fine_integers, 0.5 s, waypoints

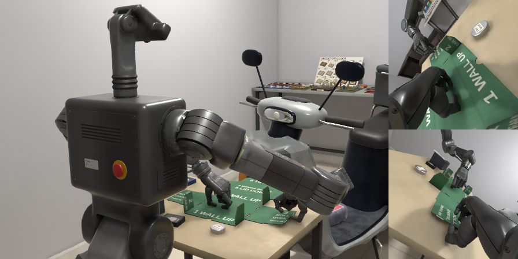R 476 -238 792, 0 34 -94, 0 94 34, 16, tips 17 25 106, 17 69 108, 6 44 74, -10 40 66, -21 39 59. L 449 8 777, 18 -1 -98, 0 100 -1, 11, tips 17 -28 104, 18 -64 105, 6 -44 71, -10 -41 64, -21 -40 57. Base. Camera -787 -795 1407, 79 58 -22, 58 -81 -4
47621,-23825,79197,-30,30907,5477,1642,1743,2512,10637,1707,6945,10758,611,4363,7449,-987,4012,6634,-2094,3946,5919,44913,827,77706,29,29639,-179,1066,1659,-2803,10414,1805,-6384,10490,628,-4353,7113,-989,-4056,6350,-2108,-3985,5716,0,0,0

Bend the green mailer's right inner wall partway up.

47617,-19572,82551,-105,30558,7300,1757,1655,2390,10674,1686,6878,10785,685,4358,7439,-1074,4016,6611,-2135,3939,5890,44786,985,77025,18,29688,-93,1544,1750,-2541,10608,1722,-6812,10763,628,-4354,7266,-994,-4051,6404,-2108,-3885,5801,-1,-10,-5
